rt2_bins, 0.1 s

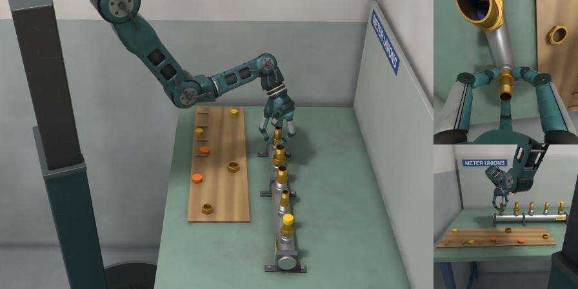R 536 -30 926, 0 0 -100, -41 91 0, 27, tips 0 -22 153, 19 11 153, -20 11 153. Base. Camera -158 -1288 1960, 29 75 -60, 93 -36 0

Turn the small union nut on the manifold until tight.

0 128 128 128 128 128 129 235 128 126 129 130 129 129 126 129 129 128 128 128
